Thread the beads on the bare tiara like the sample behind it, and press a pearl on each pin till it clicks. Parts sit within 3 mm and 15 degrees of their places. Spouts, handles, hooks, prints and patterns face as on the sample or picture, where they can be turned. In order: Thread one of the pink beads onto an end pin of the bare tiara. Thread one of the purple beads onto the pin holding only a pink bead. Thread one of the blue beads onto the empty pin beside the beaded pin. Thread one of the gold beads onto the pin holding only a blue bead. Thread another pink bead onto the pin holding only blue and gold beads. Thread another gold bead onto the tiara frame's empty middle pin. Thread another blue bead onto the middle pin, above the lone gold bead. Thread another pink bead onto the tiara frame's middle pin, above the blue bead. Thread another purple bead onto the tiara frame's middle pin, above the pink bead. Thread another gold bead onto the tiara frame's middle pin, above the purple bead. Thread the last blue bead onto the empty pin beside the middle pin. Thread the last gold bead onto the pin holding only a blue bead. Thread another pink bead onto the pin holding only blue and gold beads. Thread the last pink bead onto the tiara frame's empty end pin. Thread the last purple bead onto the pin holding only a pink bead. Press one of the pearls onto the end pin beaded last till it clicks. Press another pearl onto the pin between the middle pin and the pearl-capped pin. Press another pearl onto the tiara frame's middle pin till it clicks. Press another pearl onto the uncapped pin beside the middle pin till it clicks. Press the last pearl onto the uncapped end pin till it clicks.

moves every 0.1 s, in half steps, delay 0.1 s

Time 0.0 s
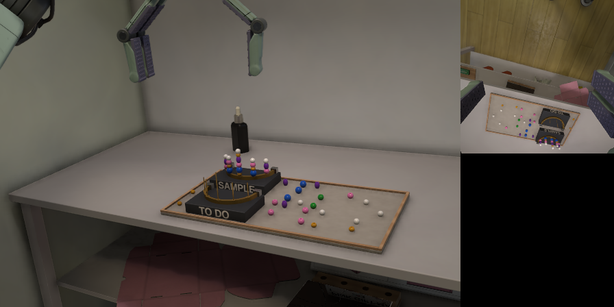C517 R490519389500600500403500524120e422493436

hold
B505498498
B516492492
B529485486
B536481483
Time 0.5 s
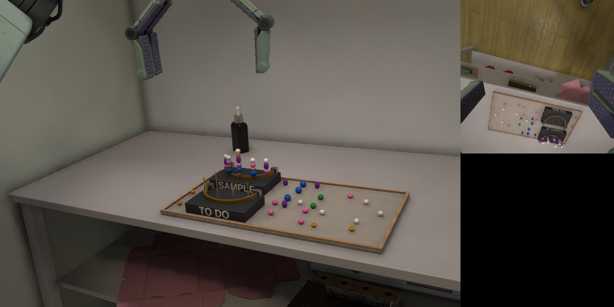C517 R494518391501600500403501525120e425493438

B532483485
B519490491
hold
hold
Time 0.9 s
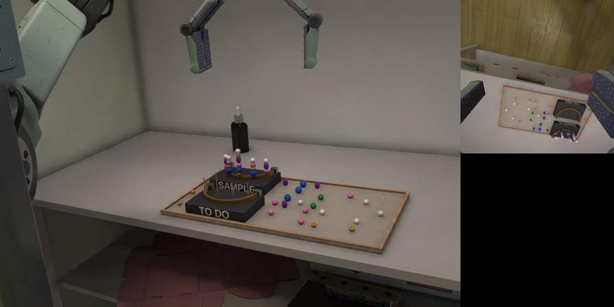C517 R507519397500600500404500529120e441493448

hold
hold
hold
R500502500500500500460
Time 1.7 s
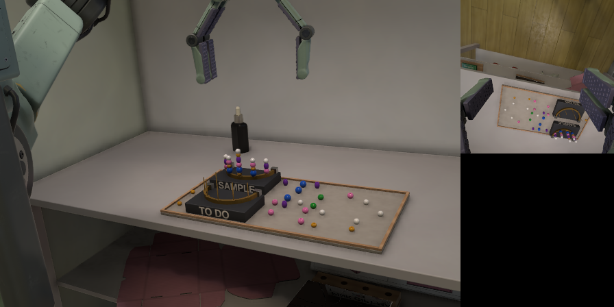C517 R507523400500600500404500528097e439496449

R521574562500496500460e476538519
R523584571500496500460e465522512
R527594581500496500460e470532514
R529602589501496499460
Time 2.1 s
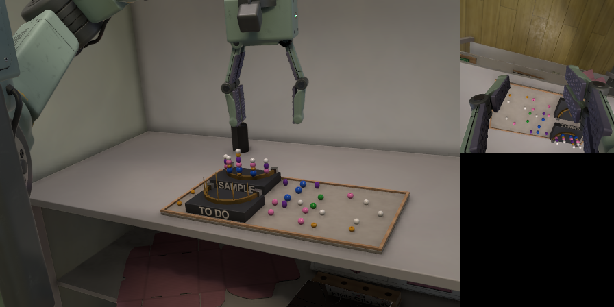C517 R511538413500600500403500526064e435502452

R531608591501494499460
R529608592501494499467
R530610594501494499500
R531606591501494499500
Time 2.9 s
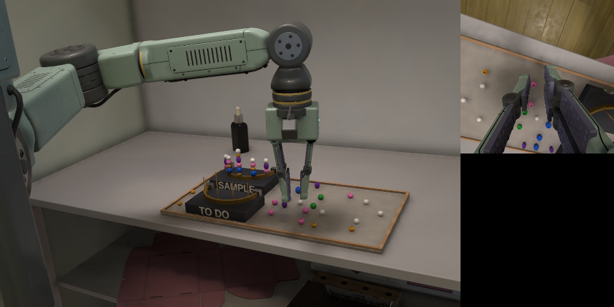C517 R524584451499600499402500518018e434528458

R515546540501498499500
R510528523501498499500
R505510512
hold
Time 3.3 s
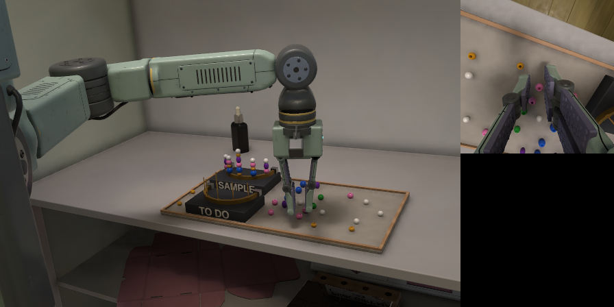C517 R526591457500600500401500517018e436531458

hold
R500500500
R497500503
R487500512500506500500
R476500524500514500500
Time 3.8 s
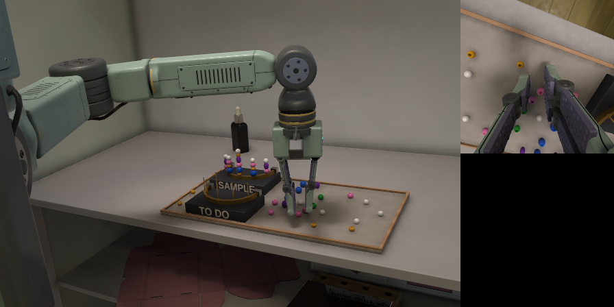C517 R526591458500600500402500518018e435531458

R461500538500522500500
R451500547500528500500
R455502543500526500500
R467504532500518500500
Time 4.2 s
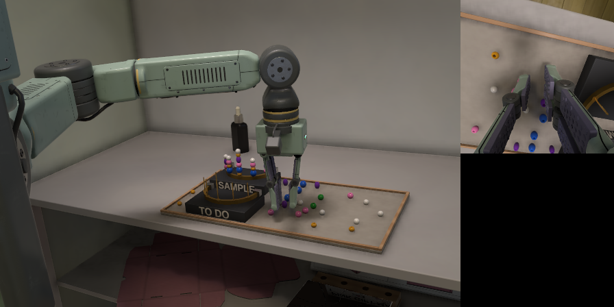C517 R518591465500600500405500532018e428531458

R483504518500510500500
hold
R500500500
hold
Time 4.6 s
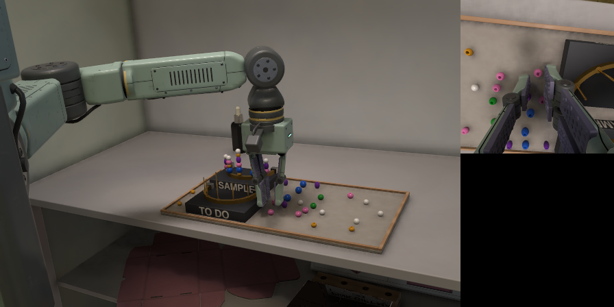C517 R514591469500600500408500540018e424532458

hold
R501502501
R501504504
R500510503
R499516501
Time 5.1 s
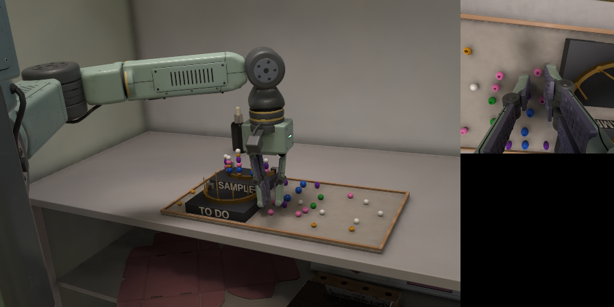C517 R514592470500600500408500540018e424532458

R500520500
R500522500
R500516500
R500508500
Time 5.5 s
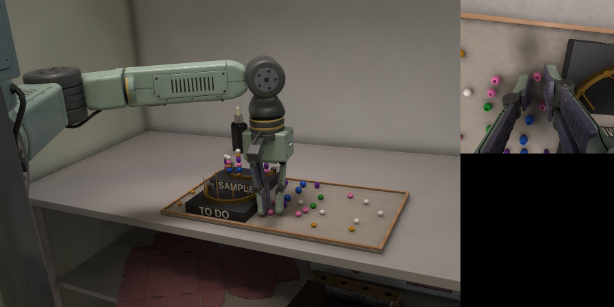C517 R514596470500600500408500540018e424534458

hold
R500502500
R500500500500500500492
R500500500
hold
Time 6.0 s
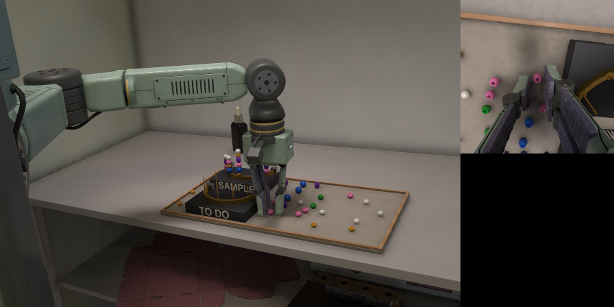C517 R514597470500600500408500540017e424534458

hold
R500492500
R500476500500500500497
R500454500
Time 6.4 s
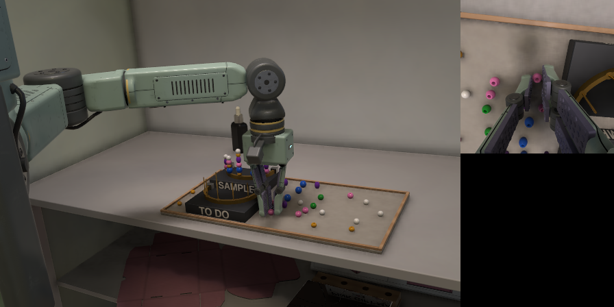C517 R514596470500600500408500540012e424534458

R500434500
R494424505500498500500
R481420512500494500500
R461430522500488500500
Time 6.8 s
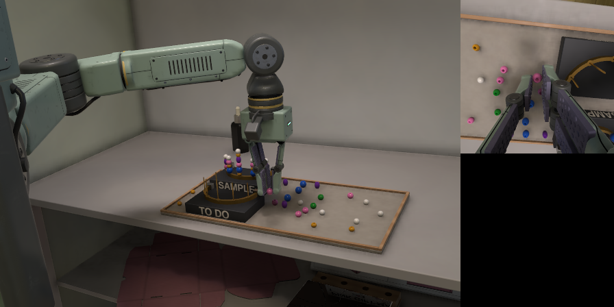C517 R513582471500600500408500539012e423525457

R439448534500480500500e454482493
R423472543499476501500
R412492549499472501500
R411508551500472500500
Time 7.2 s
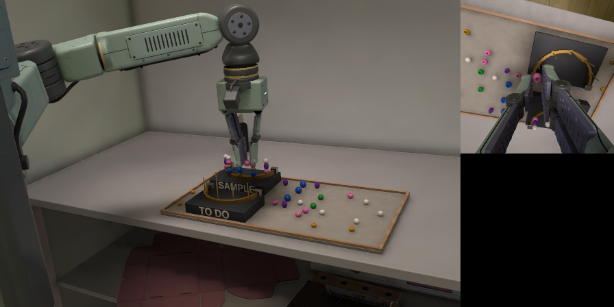C517 R502572477500600500404500527012e414523456

R417526548500474500500
R433536539501478501500
R455536525501486501500
R474528513500492500500
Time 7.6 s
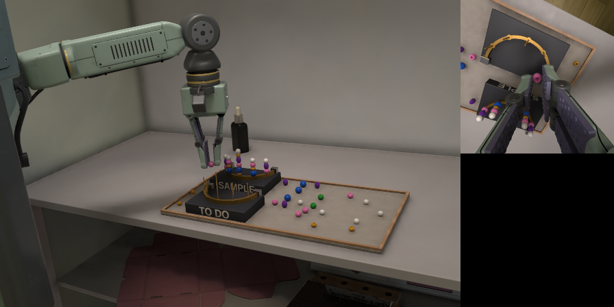C517 R483577487500600500400500507012e399526452

hold
R499502501
hold
hold
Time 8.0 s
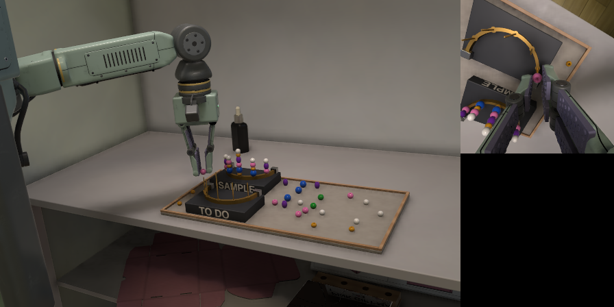C517 R481580488501600500400501505012e398527452

R501506501
R500512503
R500514503
R500512500
hold
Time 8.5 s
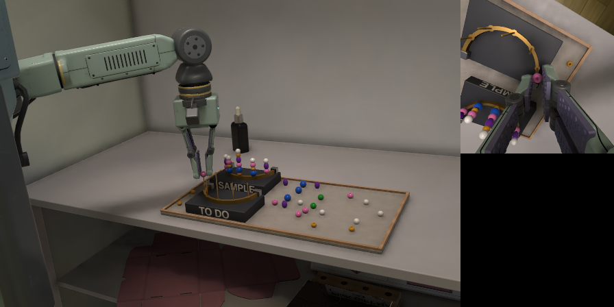C517 R481582489500600500400500505012e398528452

hold
hold
R500510500
R500520500
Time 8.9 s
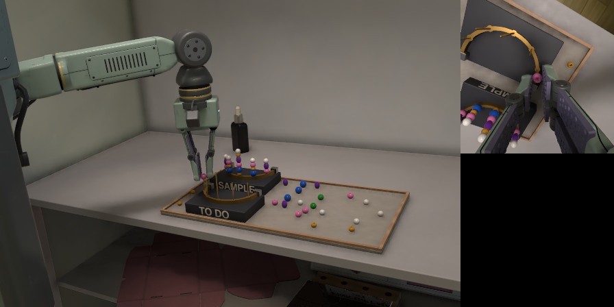C517 R481583489500600500400500505012e398528452

R500526500
R500526500
R500520500
R500512500500500500505
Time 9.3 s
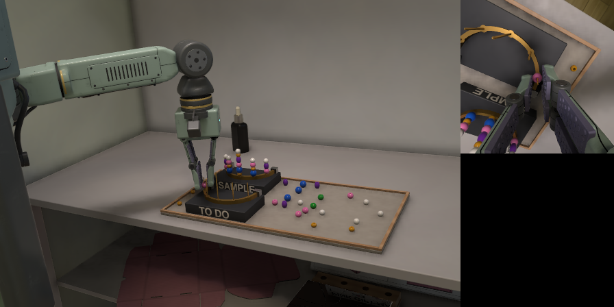C517 R481589489500600500400500505012e398531452

hold
R500502500
hold
R500498500
R500486500
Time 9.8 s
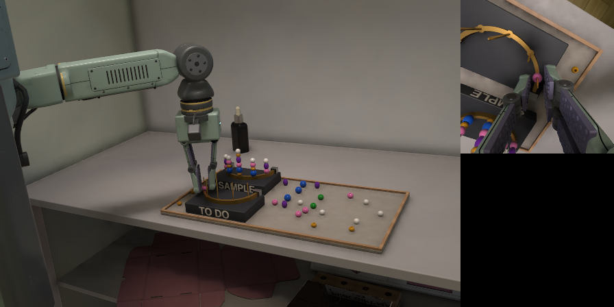C517 R481589489500600500400500505017e398531452

R500470500
R500456500
R501452499500498500500
R513464496500490500500
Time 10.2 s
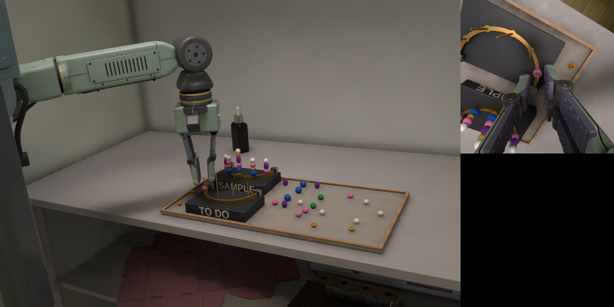C517 R481582489500600500400500505017e398527452

R530478492500478500500
R555492483500460500500
R575498476500442500500
R592500471500430500500
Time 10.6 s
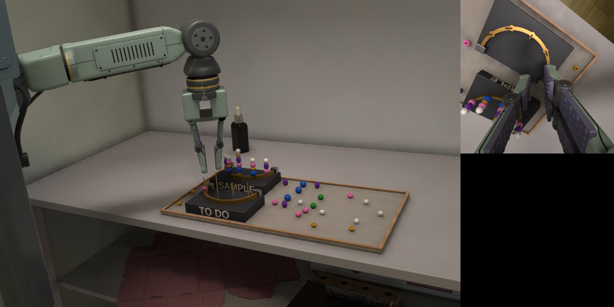C517 R487578487501600500401501489017e403525454

R601502468500424500500
R599512470500424500500
R592526471500428500500e584512510
R573544477500442500500
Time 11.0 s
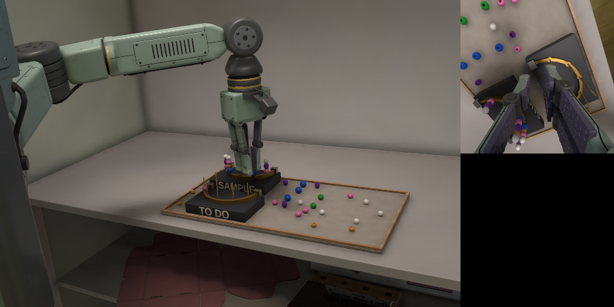C517 R510580480500600500424500435017e425524457

R552554483501460499500
R527550492501478499500
R509540498501492499500
R500520503
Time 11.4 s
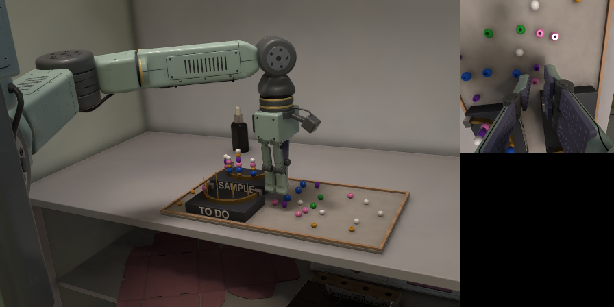C517 R519589477499600500443500418017e431528458

hold
R500500500
hold
hold
R499502499
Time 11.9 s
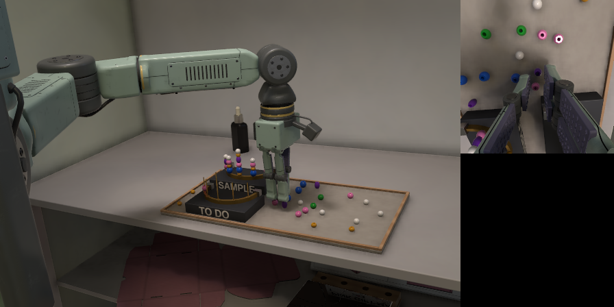C517 R519592477500600500443500418017e431529458

R499504499
R500508500
R500512500
R501518499
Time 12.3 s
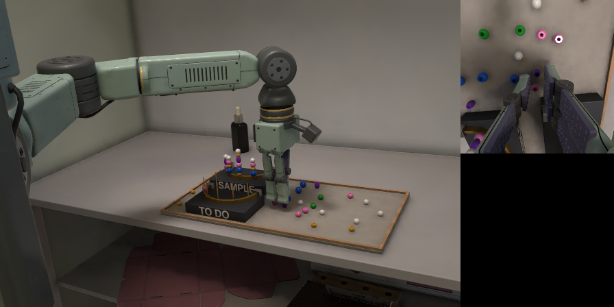C517 R519593477500600500443500418017e431530458

R500520500
R500514500
R500508500500500500492
R500504500
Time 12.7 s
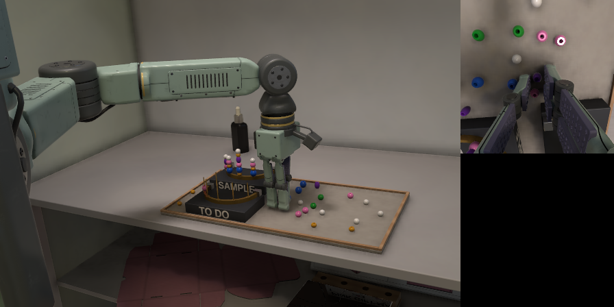C517 R519596477500600500443500418017e431531458

hold
hold
R500498500
R500482500500500500497
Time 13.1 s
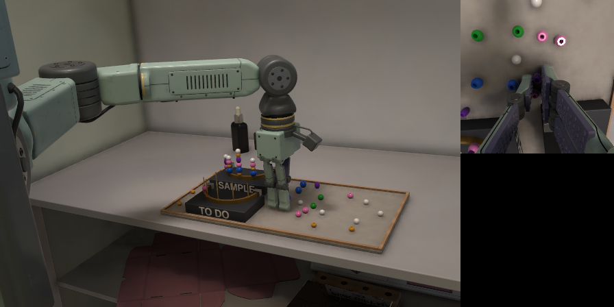C517 R519597477500600500443500418011e431532458

R497462500
R491438502500506500500
R481426506500514500500
R452432516500536500500
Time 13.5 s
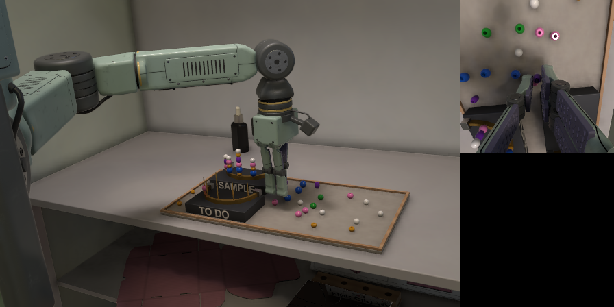C517 R518587477500600501441501419010e430528458

R425448524499558501500
R401472533499574501500
R392492533499582501500
R389502535499584501500
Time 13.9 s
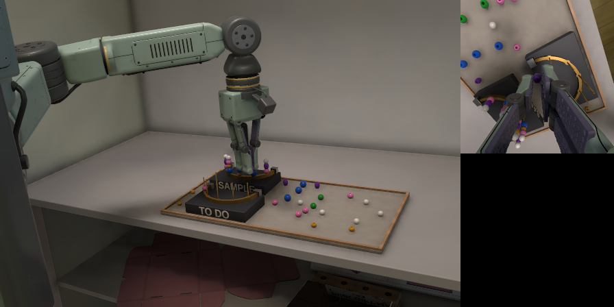C517 R501578482500600500412500452010e418523457

R402502532499578501500
R425510524500560500500
R451516514500538500500
R478512506499518501500
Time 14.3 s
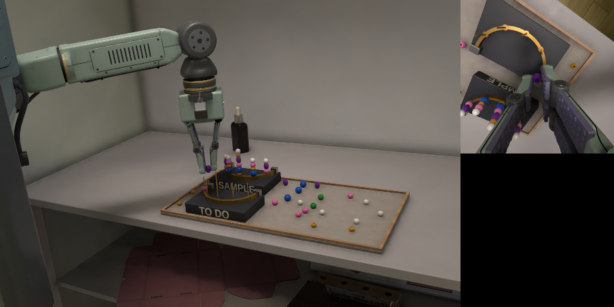C517 R482579488501600500400501500010e400525453

R494504503
hold
hold
R500504500
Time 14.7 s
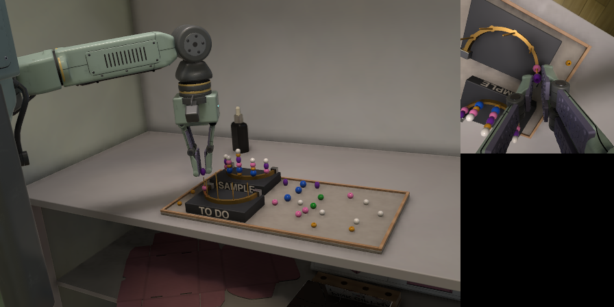C517 R481580489500600500400500505010e399526452

R500508500
R500512500
R500510500
R500506500e501512501
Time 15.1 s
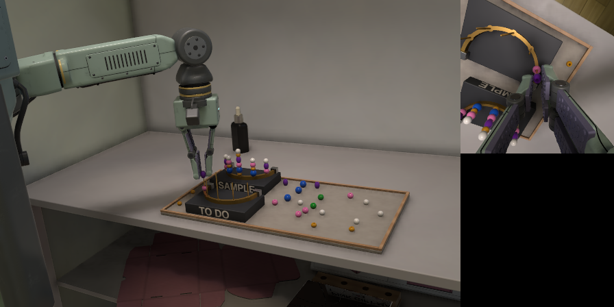C517 R481582489500600500400500505010e399527452

hold
hold
hold
R500512500
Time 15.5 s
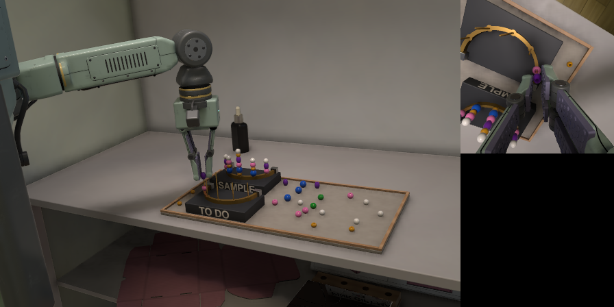C517 R481583489500600500400500505010e399528452

R501524499
R500522500
R500510500501500499509
hold
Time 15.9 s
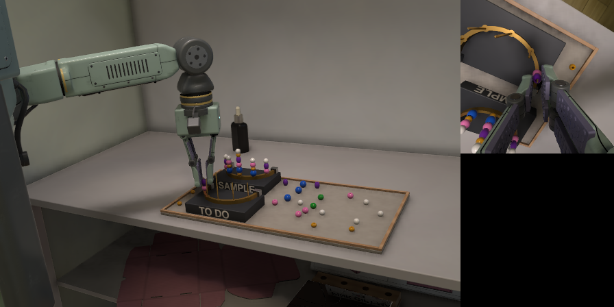C517 R481586489500600500400500505011e399530452

R500502500500500500500
hold
R500498500
R499486499
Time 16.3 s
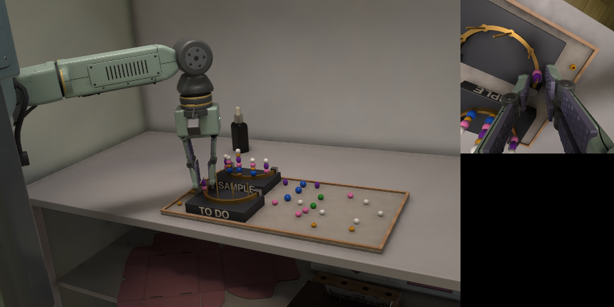C517 R481587489500600500400500505020e398530452

R500474500
R501468499
R507472502
R527484503
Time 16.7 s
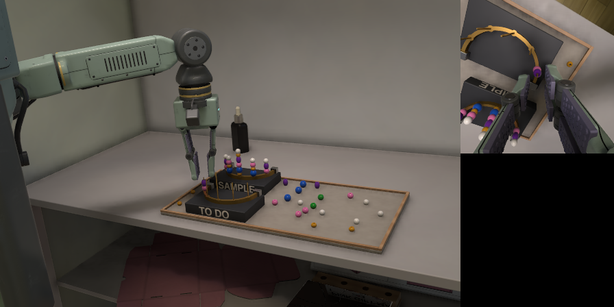C517 R481581489500600500400500505020e399527452

R554494506
R583500509
R606500513
R621506512
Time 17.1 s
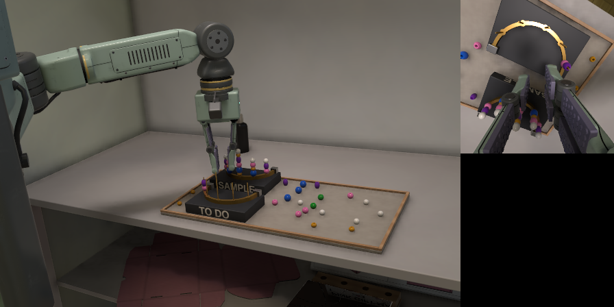C517 R498580491500600499400500505020e415526456

R625514514
R620532513
R608548513
R580550508
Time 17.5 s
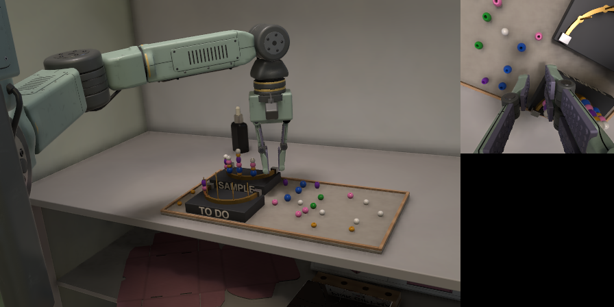C517 R520585493500600499400500505020e435528458

R555542504
R525524504
R508510503
hold
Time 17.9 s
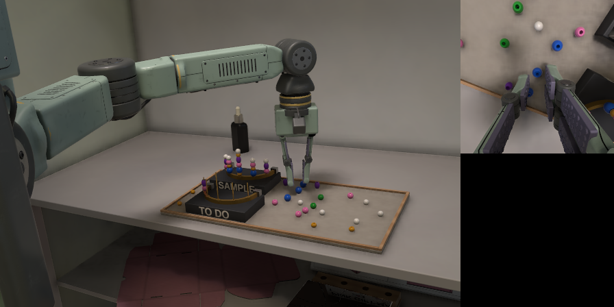C517 R530592494500600500400500505020e448532456

R500500500
hold
R500502500
R500504500
R500510500
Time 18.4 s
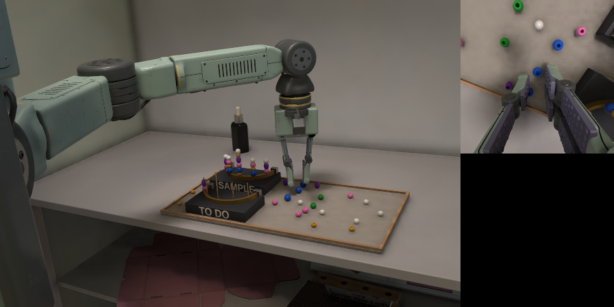C517 R530592494500600500400500505020e448532456

R500514500
R500518500
R500518500
R500514500
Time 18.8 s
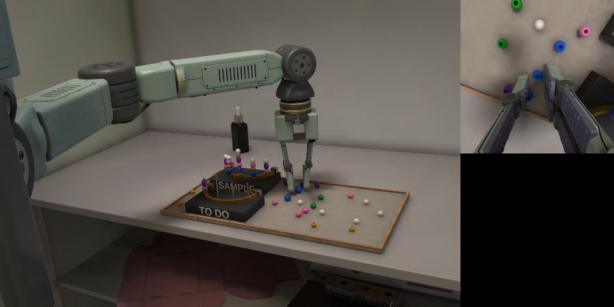C517 R530595494500600500400500505020e448533456

R500508500500500500491
hold
hold
hold
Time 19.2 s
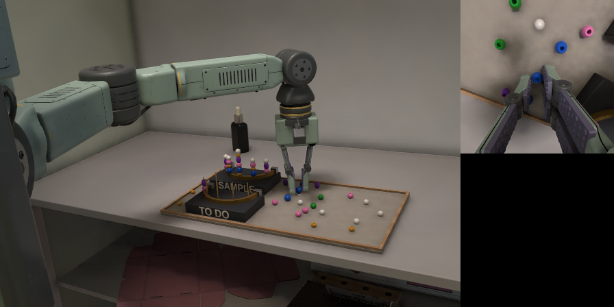C517 R530597494500600500400500505014e448534456

R497498500
R489482497500496500500
R475460493500492500500
R447434486500484500500
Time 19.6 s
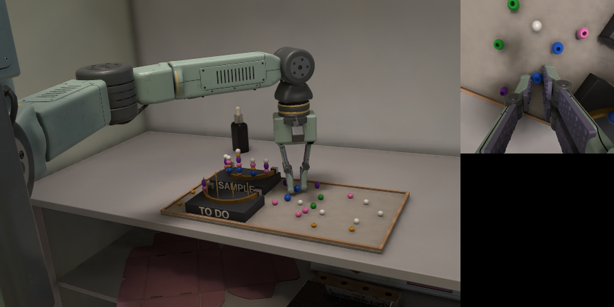C517 R528594494500600500400500503014e447534456

R416418479500474500500
R388416471499464501500
R373424466499458501500e373468493
R374452465497460500500e376482485
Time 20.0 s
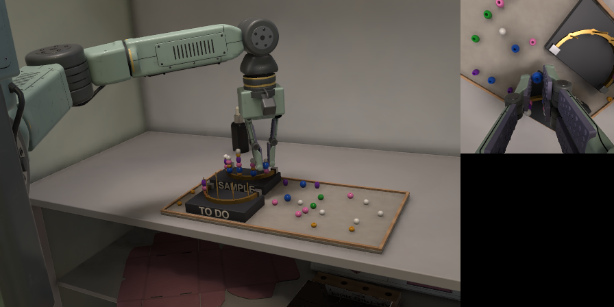C517 R506576488501600501402501478014e421524457

R377478468497460500500e379490477
R394500472496466501500e399500475
R419516479497474503500
R454528488499486501500
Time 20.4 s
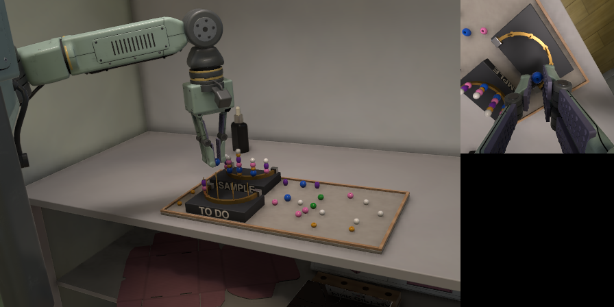C517 R486574482501600501410501457014e402523453

R482532495499494501500
R496524498
R500514500
R500510500
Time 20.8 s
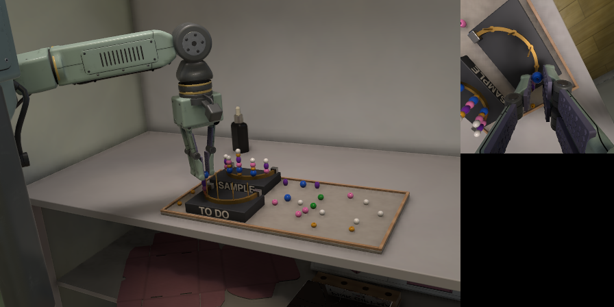C517 R482579481500600500412500453014e397525451

R500512500
hold
hold
hold
